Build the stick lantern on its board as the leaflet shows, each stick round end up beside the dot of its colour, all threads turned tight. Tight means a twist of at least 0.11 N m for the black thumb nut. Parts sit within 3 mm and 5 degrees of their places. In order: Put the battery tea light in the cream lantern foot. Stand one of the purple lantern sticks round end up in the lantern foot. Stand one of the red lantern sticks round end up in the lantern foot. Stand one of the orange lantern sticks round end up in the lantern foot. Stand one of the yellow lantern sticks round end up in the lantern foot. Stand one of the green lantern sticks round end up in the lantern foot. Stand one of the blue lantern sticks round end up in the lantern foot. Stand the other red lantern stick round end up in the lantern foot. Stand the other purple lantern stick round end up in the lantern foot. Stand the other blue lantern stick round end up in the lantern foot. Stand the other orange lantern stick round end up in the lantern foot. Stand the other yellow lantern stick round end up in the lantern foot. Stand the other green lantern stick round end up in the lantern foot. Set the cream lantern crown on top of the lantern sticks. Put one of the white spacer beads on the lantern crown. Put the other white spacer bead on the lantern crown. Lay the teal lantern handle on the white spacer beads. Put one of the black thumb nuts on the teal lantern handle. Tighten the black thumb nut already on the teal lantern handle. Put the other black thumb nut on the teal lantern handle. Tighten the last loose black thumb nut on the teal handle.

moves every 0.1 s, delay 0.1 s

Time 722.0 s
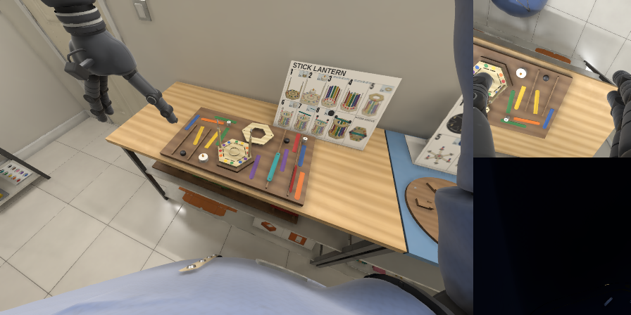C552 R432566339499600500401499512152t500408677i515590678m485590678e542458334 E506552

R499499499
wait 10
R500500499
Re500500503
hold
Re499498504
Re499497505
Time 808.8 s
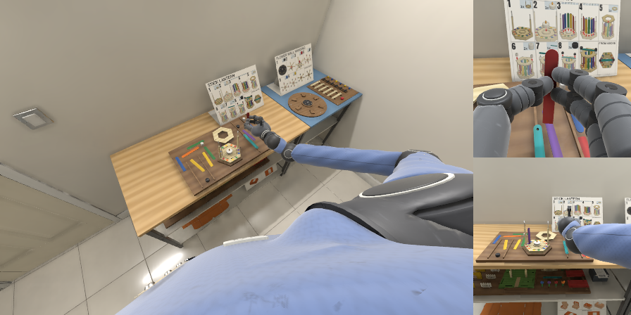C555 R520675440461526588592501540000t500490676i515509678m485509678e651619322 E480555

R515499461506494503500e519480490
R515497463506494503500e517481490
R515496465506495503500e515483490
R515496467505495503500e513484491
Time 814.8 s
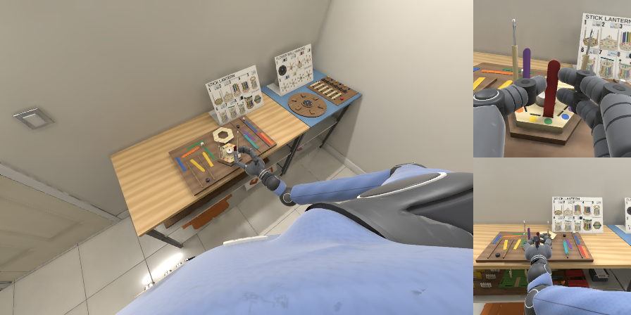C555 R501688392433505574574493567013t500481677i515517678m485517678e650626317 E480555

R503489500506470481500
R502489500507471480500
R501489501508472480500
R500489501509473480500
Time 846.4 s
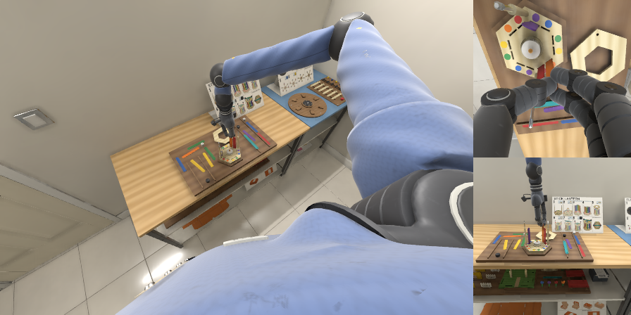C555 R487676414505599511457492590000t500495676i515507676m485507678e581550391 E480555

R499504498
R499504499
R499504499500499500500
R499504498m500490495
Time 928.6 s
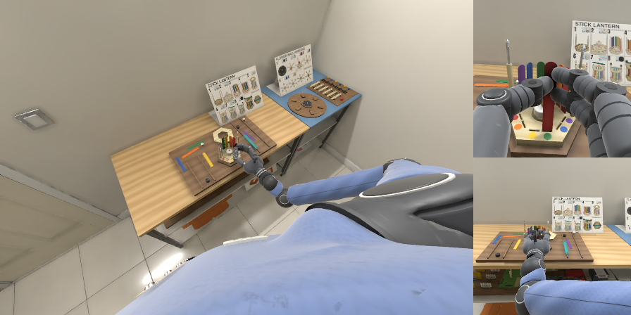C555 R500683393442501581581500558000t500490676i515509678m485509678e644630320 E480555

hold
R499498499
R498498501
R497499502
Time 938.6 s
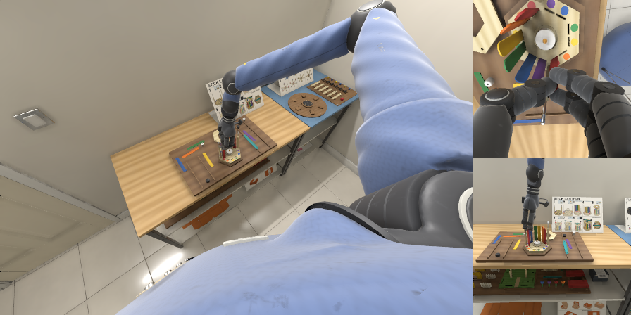C555 R480678396484599495542503409000t500494675i515505677m485507678e590544389 E480555

R500504499e497502501
R500504499
R499503499
R500503498
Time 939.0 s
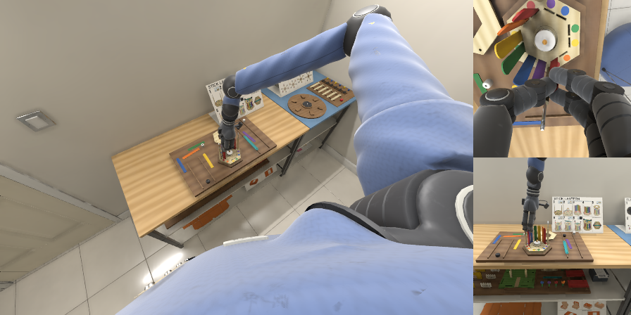C555 R480683396484599495542503410000t500494675i515505677m485507678e589547389 E480555

hold
hold
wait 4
Rt500507497
Rt500503499i500497499m500496499
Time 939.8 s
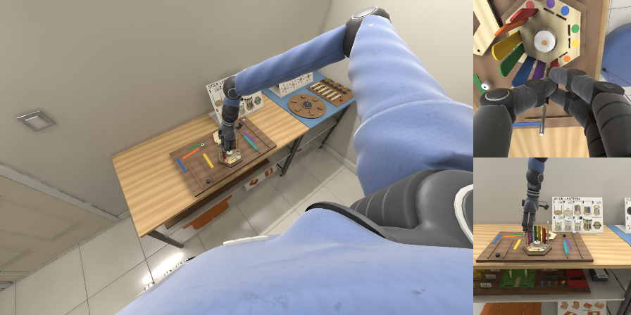C555 R480684396484599495542503409000t500494675i515505677m485507677e589547389 E480555

Rt500499500i500501500m500501500
Rt500498500i500502500m500502500
Rt500497500i500503500m500503500
Rt500496500i500504500m500504500
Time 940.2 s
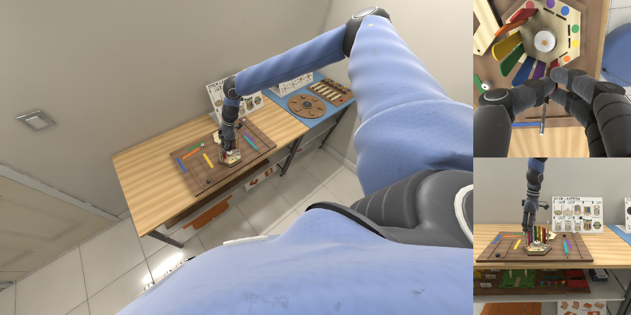C555 R480684396484599495542503409000t500492676i515507677m485509678e589547390 E480555

Rt500492500i500507500m500507500
Rt500492500i500507500m500507500
Rt500494501i500505501m500504500
Ri500503501
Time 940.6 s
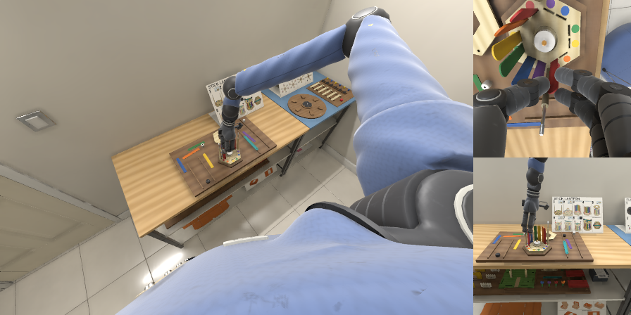C555 R480684396484599495542503409007t500484676i515514677m485515678e589547389 E480555

hold
R499496499
R499492498i500501500
R500486498
R500480499
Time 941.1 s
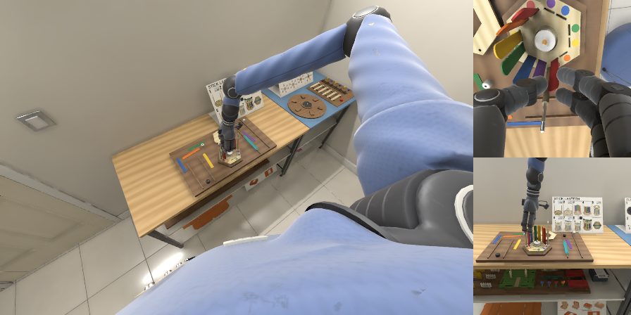C555 R480682396483599495542503409010t500483677i515515678m485516678e589546389 E480555

R502473502500502499500
R505467506500504499500
R511469513499508498500e513483495
R517475521498512498500t500499500i500501500m500501500e511486495
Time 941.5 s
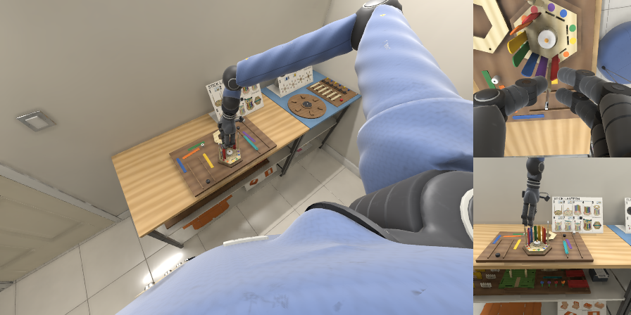C555 R482672398484599496540503408011t500483677i515516678m485516678e593541388 E480555

R520483526498514497500t500490500i500509500m500510500
R522488528499515497500t500482500i500518500m500518500
R523494529499515497500t500476500i500525500m500525500
R523495529499515497500t500474500i500527500m500527500
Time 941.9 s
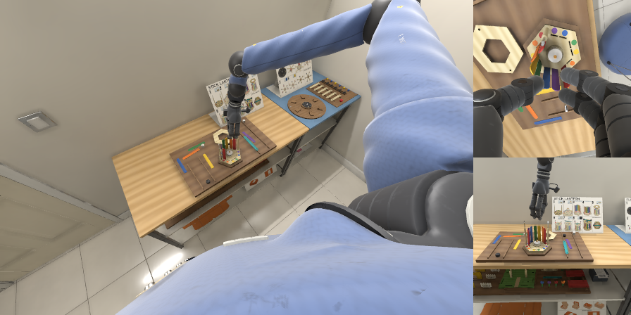C555 R491665409487599497520499402027t500474677i515523678m485523678e598537386 E480555

R523497528499515497500t500475500i500526500m500526500
R523499529499516497500e505501498
R523500529500516497500e505501498
R523502529500515497500e503503499
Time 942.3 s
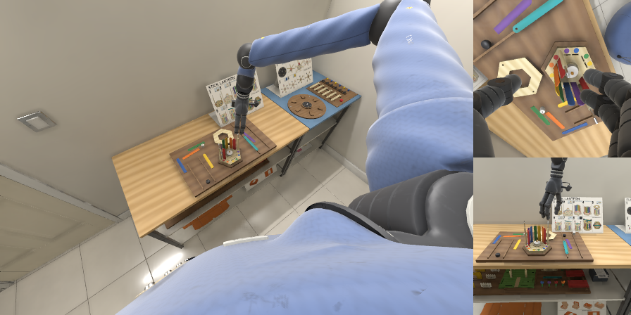C555 R501664422489599497496496400086t500445677i515554678m485553678e602537384 E480555

R523505528500515497500
R522507528500515497500
R522511527500516498500
R521515526501516498500
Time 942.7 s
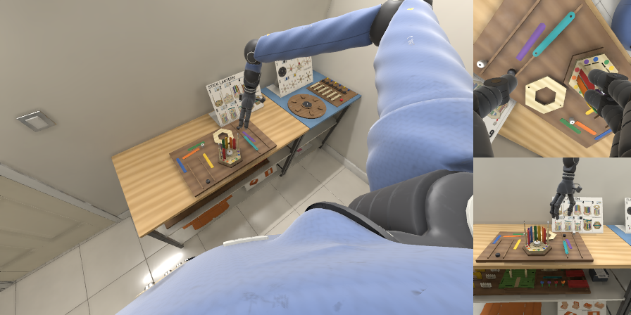C555 R512666435492600498473496404092t500442677i515557678m485557678e603538384 E480555

R520519524501515497500
R518522521501515497500
R515526519501516498500e492517504
R513530516501516498500
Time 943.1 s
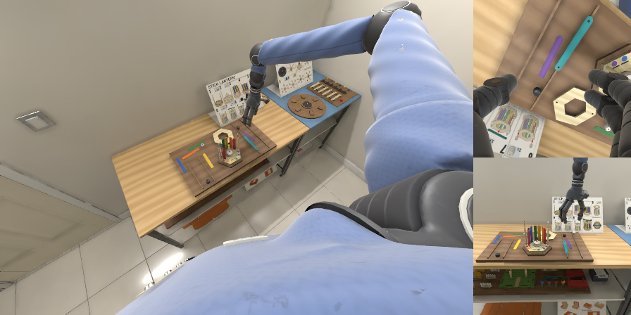C555 R521675446495600499451496413092t500442677i515557678m485557678e602544384 E480555

R510532512501515497500
R508535508501515497500
R505534506502514498500
R503533504502511499500
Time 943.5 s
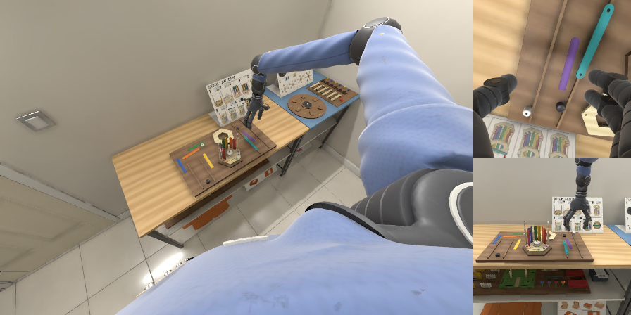C555 R526690453498600499431498427092t500442677i515557678m485557678e598553386 E480555

R501529501502507499500e488520503
R501524500501503499500
R499517499501501500500
R500513498
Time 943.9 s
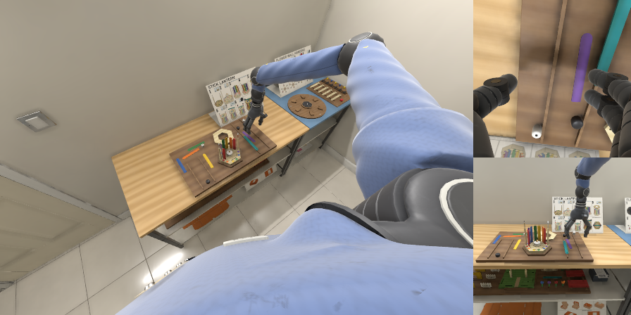C555 R527704454500600500423500436092t500442677i515557678m485557678e594561387 E480555

R500507499
hold
hold
hold
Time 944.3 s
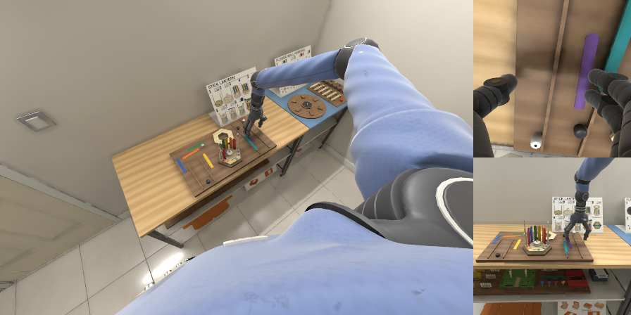C555 R527708454500600501423500436092t500442677i515557678m485557678e593564387 E480555

R498499499
R497500500
R497502501
R499503500
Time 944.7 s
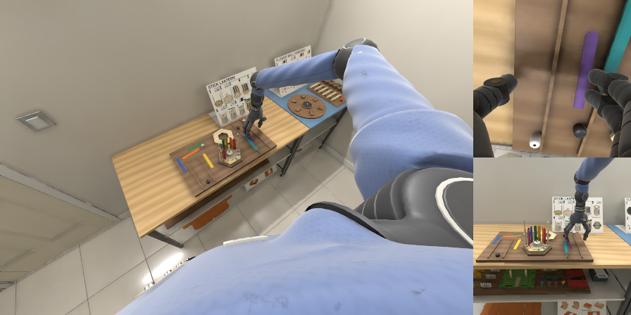C555 R527708455500600501423500436092t500442677i515557678m485557678e592565387 E480555

R500504499
R500503499
R499503499
R499504499
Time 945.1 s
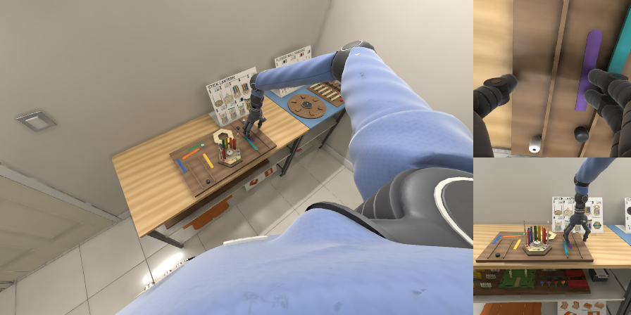C555 R527711455500600501423500436092t500442677i515557678m485557678e591566387 E480555

R499504498
R500498498
hold
hold
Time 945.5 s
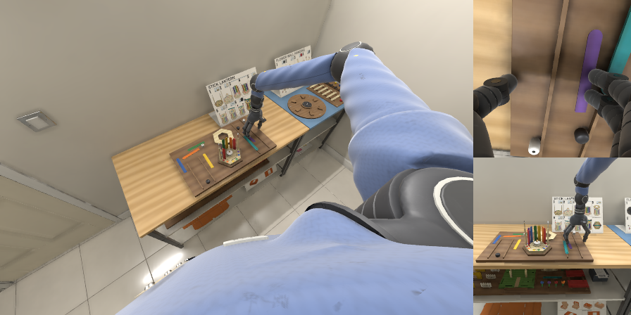C555 R527711455499600500423500436093t500442677i515557678m485557678e591567388 E480555

hold
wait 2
R499499499
R500500499
R502499501
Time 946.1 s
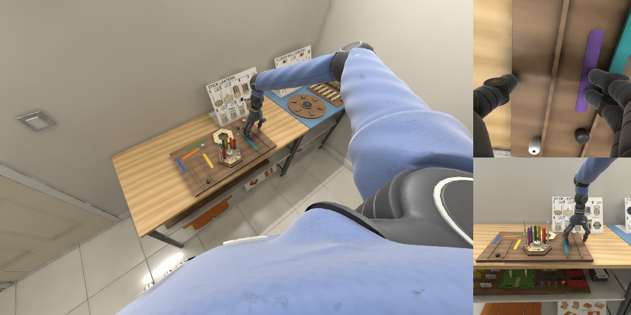C555 R527712455500600501423500436093t500442677i515557678m485557678e591567387 E480555

R504498503
R505498503
R506498503
R506498504
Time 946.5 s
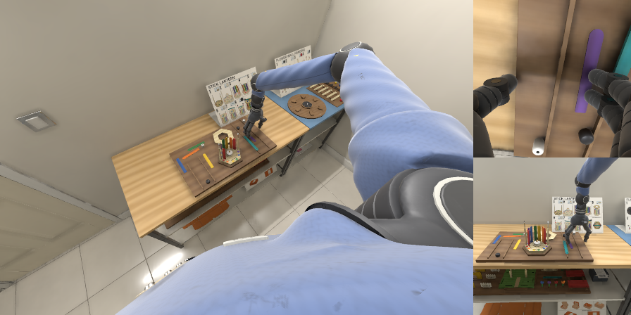C555 R528712456500600501423500436093t500442677i515557678m485557678e591567387 E480555

R505497504
R502493501
R500489499
R499491498
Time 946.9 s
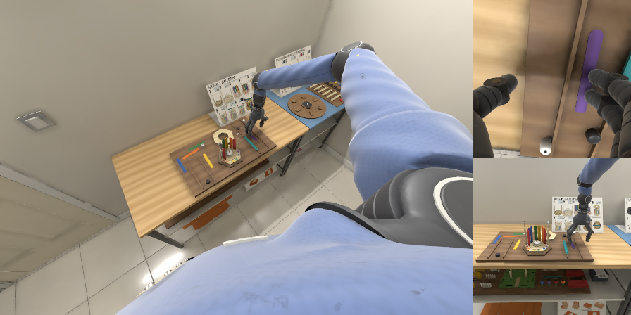C555 R530711458500600501423500436093t500442677i515557678m485557678e592567387 E480555

R499495498
hold
hold
R499497499t500504500i500495500m500495500
R499496499t500505500
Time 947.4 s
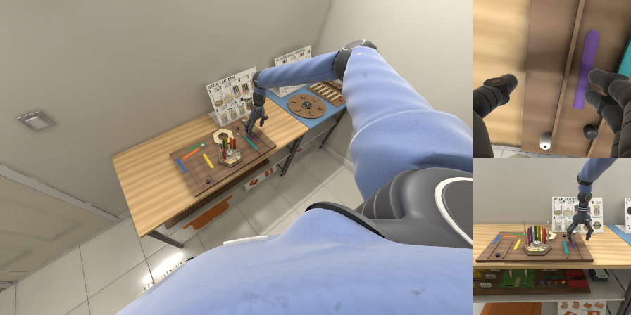C555 R530709458500600501423500436093t500442677i515557678m485557678e593566387 E480555

R500495499i500495500m500495500
R500494499t500504500i500495500m500495500
R499494499t500504500i500495500m500495500
R499494499t500504500i500495500m500495500
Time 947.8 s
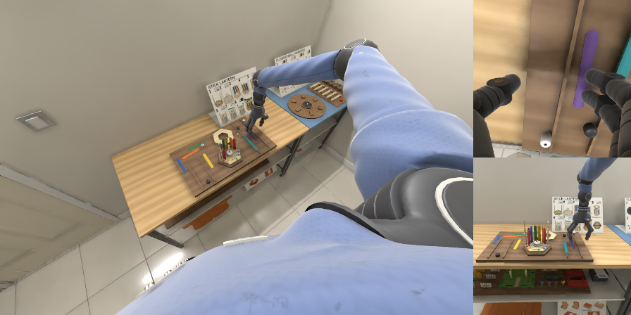C555 R530708458500600501423500436083t500447677i515552678m485552678e593565387 E480555

R499494498t500504500i500495500m500495500
R499493497t500505500i500495500m500495500
R498492495t500505500i500495500m500495500
R497492493t500505500i500495500m500495500
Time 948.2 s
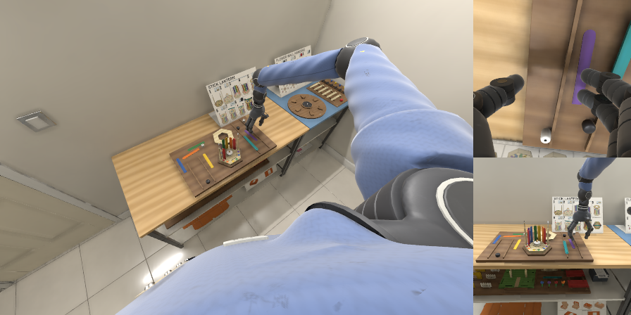C555 R530706458500600501423500436072t500452677i515546678m485546678e594564387 E480555

R496493491t500505500i500495500m500495500
R495493490t500505500i500495500m500495500
R494493489t500505500i500495500m500495500
R494494489500501500500t500506500i500495500m500495500
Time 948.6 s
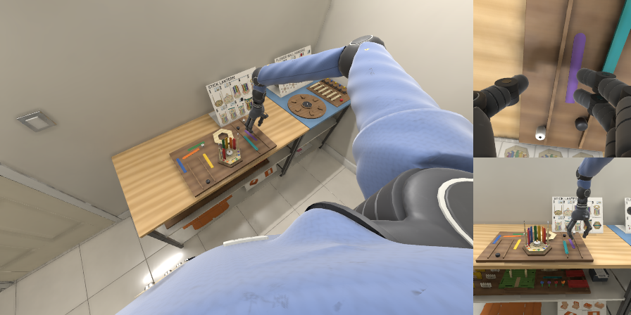C555 R528703455500600501423500436060t500458677i515541678m485540678e596562386 E480555

R493496488t500506500i500495500m500495500
R494497488t500506500i500495500m500495500
R494498489t500506500i500495500m500495500
R495498490t500506500i500495500m500495500e496500502
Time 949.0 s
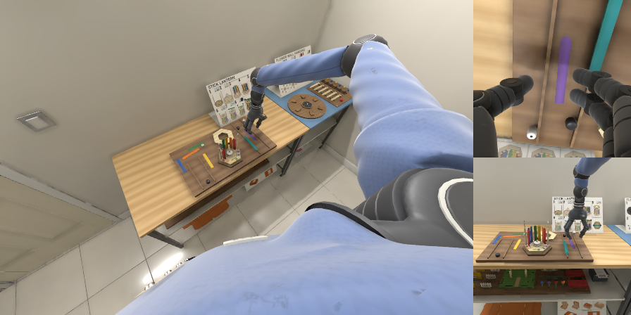C555 R526702450500600501423501437048t500464677i515535678m485535678e597562386 E480555

R495500491t500506500i500495500m500495500
R495501492499501501500t500506500i500495500m500495500
R497503494t500506500i500495500m500495500
R498504496500500500500t500506500i500495500m500495500
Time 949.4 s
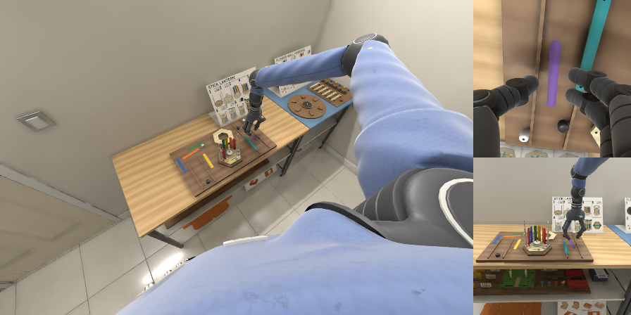C555 R524702447499600500422500437035t500472677i515529678m485529678e597561386 E480555

R499504497t500506500i500495500m500495500
R499503498t500506500i500495500m500495500
R500503499t500506500i500495500m500495500
R500503499t500506500i500495500m500495500
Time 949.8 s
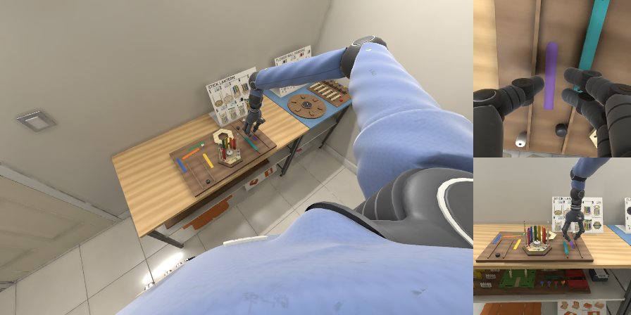C555 R523705446499600500422500437022t500479677i515523678m485523678e597563386 E480555

R500503498t500506500i500495500m500495500
Ri500495500m500495500
Ri500495500m500495500
R500499499i500495500m500495500
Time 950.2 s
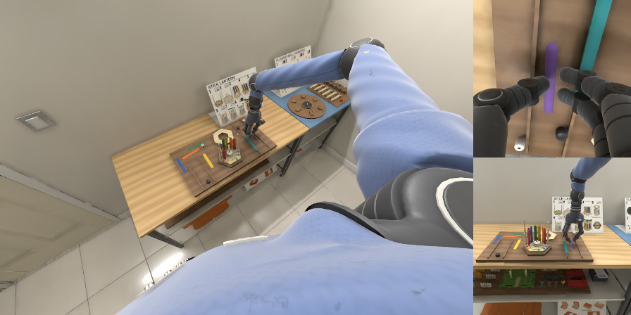C555 R523707446499600500422500437009t500486677i515518678m485517678e596564386 E480555

Rt500501499i500499500m500499500
Rt500505498i500497499m500497499
R499498499t500499500i500498500m500498500
R499499498
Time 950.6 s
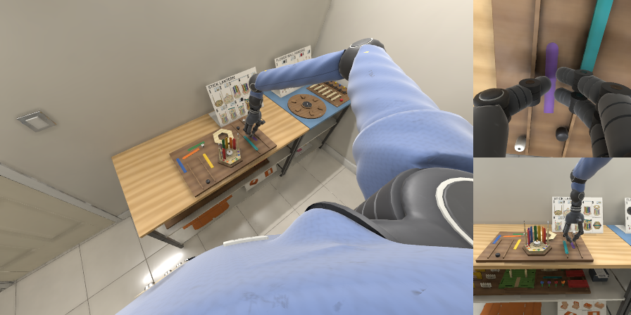C555 R524707446499600500422500437003t500488676i515514678m485514678e596564386 E480555

R498501498t500497501
R499503498
R499503499
R500504499
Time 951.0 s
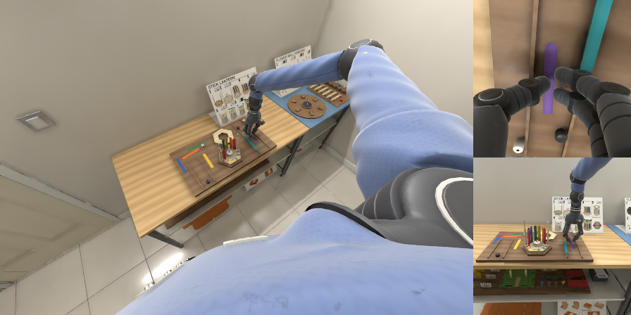C555 R523708446499600500422500437003t500486677i515512678m485512678e596565386 E480555

R499504499
R499504499
R499503499
R500504498
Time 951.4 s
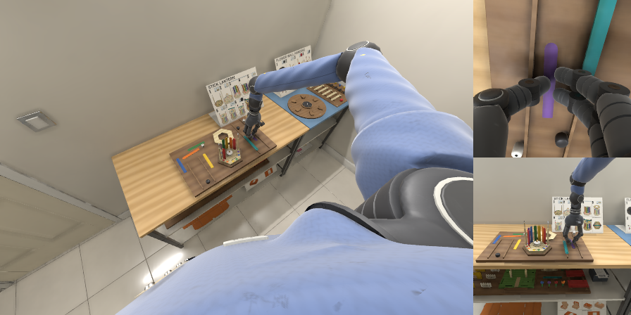C555 R523710446499600500422500437003t500486677i515512678m485512678e595566386 E480555

R500504498
R500504499
R499498499
hold
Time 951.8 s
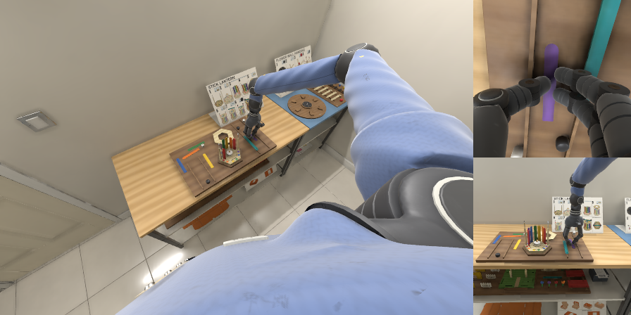C555 R523712446499600500422500437002t500487676i515512678m485512678e595567386 E480555

hold
hold
hold
hold
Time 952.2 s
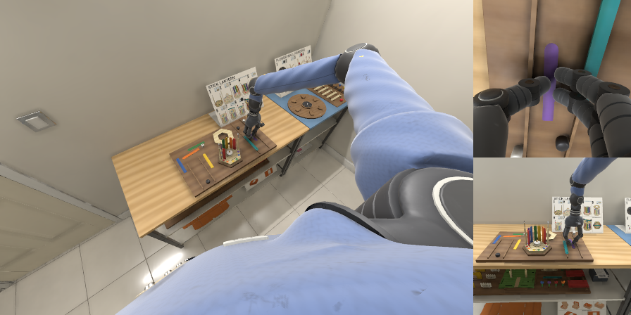C555 R523712446499600500422500437003t500486677i515512678m485512678e595567386 E480555

Rt500505500i500495500m500495500
hold
Rt500505500i500495500
R500495498t500503499i500497499m500498499
R500491498t500505497i500496498m500496498
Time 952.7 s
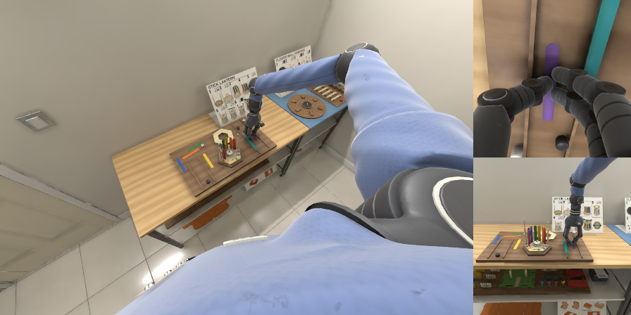C555 R523712446499600500422500437000t500490677i515509679m485509678e595567386 E480555

R499486499t500508496i500494497m500494497
R499484499
R500489499
R500495499
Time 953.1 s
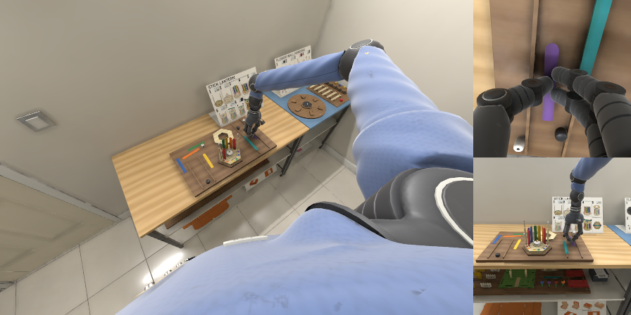C555 R523707446499600501422500437000t500490677i515508678m485509678e596565386 E480555

hold
hold
R498491495500501501500
R497484490500504504500e513493496
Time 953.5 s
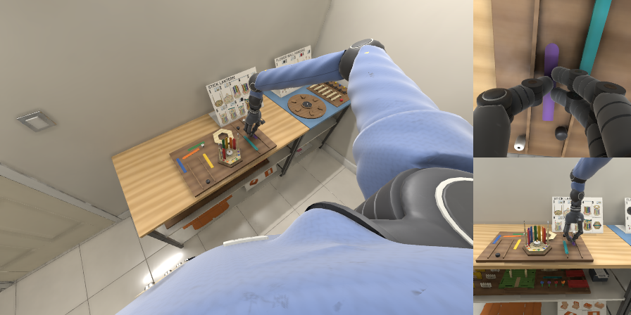C555 R523706446499600500422499437000t500490677i515508678m485509678e597564386 E480555

R495483483500511512500e537495485
R494485476498518521500e557506474
R495487473496524526500e567517464
R494488473494528529500e568523457
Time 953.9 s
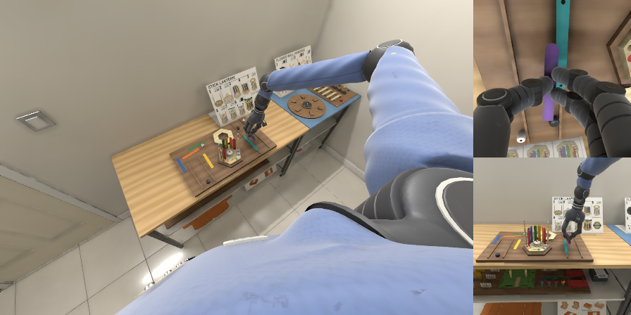C555 R521700438478598501413481454000t500490677i515508678m485508678e612563379 E480555

R493490474491530530500e564526453
R493490474489530530500e556523454
R493491475487529529500
R494491476486528528500
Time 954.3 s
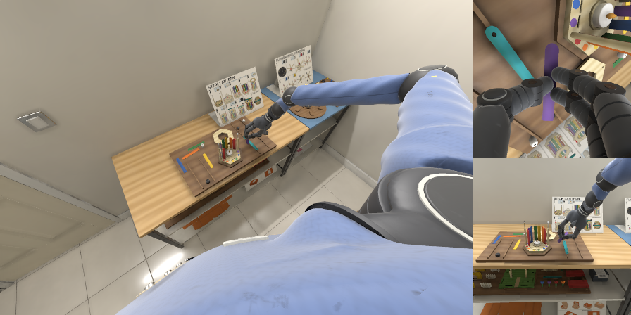C555 R516695428442581508419442499000t500490677i515508678m485508678e638571361 E480555

R494492476486527527500
R494493476485526527500
R494494477484526527500
R493494477484526526500
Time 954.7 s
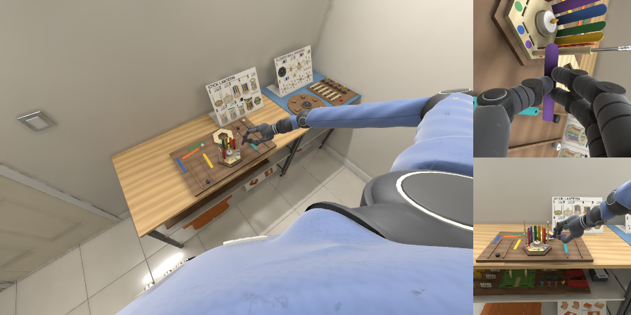C555 R513691419421557520454422541000t500490677i515508678m485509678e652579345 E480555

R493495476483526526500e510522478
R492495476483525527500e505524482
R491495476483525528500
R490496475482526529500
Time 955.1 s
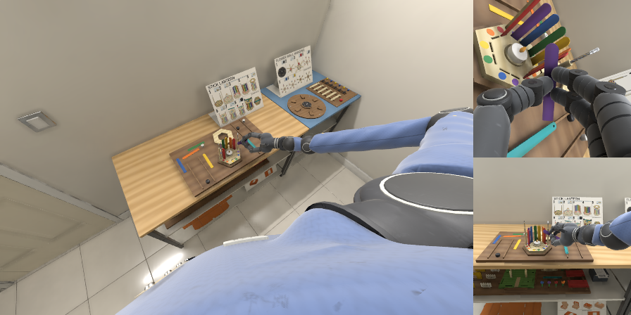C555 R510689410414533540504428570000t500490677i515508678m485509678e657588336 E480555

R489496474482526530500
R489496473482526531500e486551485
R487497473483527532500e478559486
R486500474485525531500
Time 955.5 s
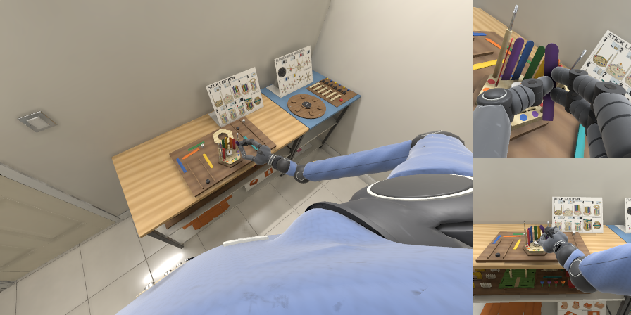C555 R505686400424512564557464574000t500490677i515508678m485509678e655605329 E480555

R485505475488521526500
R486509481492516519500
R489512491496510511500
R493512499
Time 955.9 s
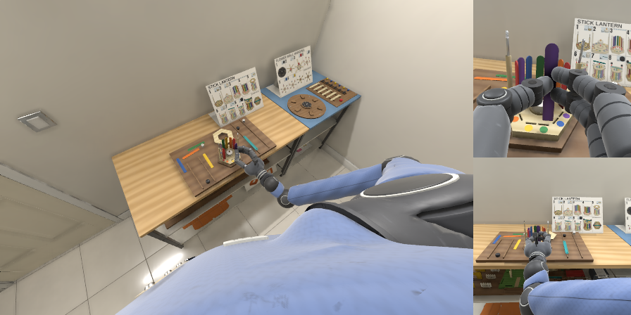C555 R500689393441501581581499559000t500490677i515508678m485509678e644629323 E480555

hold
hold
R499500498
hold
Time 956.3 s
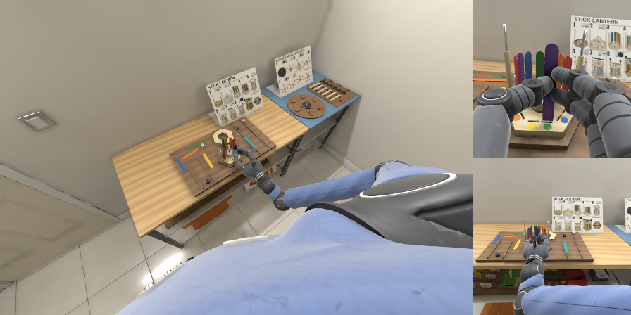C555 R500691393443500582582500557000t500490677i515508678m485509678e640634321 E480555

hold
R498499500
R497500501
R498502500
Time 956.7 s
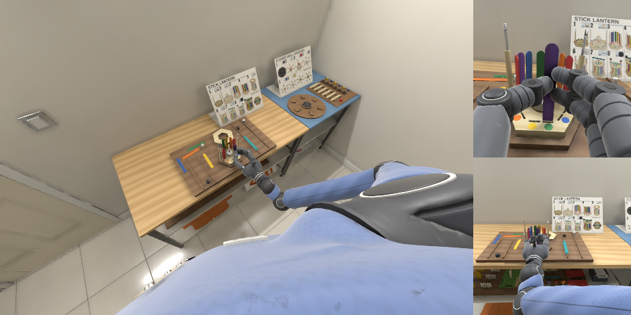C555 R499692393443500582582500557000t500490677i515508678m485509678e640635321 E480555

R499504499
R500505498
R500504499
R500504499
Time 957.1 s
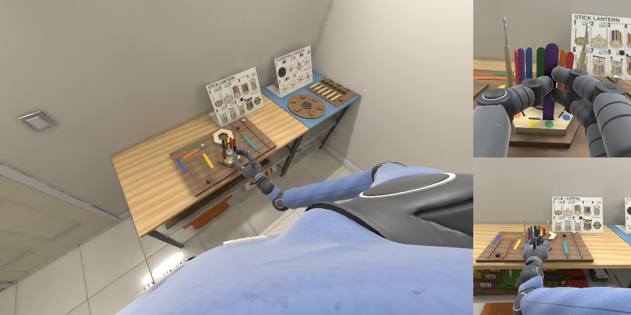C555 R499694394443500582582500557000t500490677i515508678m485509678e639636321 E480555

R499504499
R499505499
R499505499e497501502
R499504499
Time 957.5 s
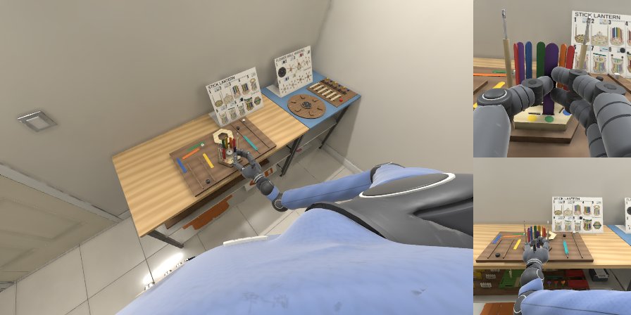C555 R499697394443500582582500557000t500490677i515508678m485509678e638637320 E480555

R500503499
R500502498
hold
hold
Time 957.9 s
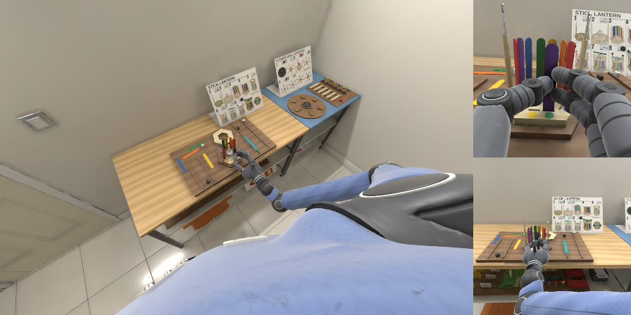C555 R499698394443500582582500557000t500490677i515508678m485509678e637638321 E480555

hold
Rt500504497i500497498m500497498
Rt500498499i500503499m500503499
Rt500493500i500508500m500508500
Rt500491501i500509501m500508501
Rt500493501i500506501
